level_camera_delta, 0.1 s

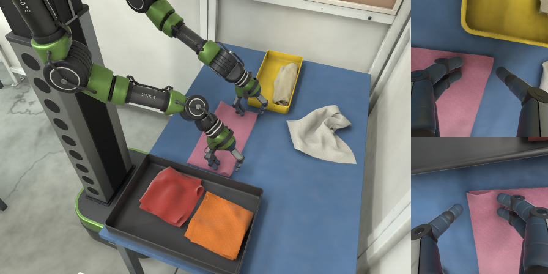R 66 867 629, 17 98 -13, -90 21 38, 50, tips 0 -33 145, 12 33 147, -12 34 146. L 172 867 881, 21 98 0, 94 -21 -26, 49, tips 0 33 145, 12 -32 146, -12 -34 146. Base. Camera 892, 0 75 66, 100 0 0

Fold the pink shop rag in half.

R504500499500500500501t500500500i500500500m500501500 L504499499500500500501t500500500i500500500m500500500 B500500500
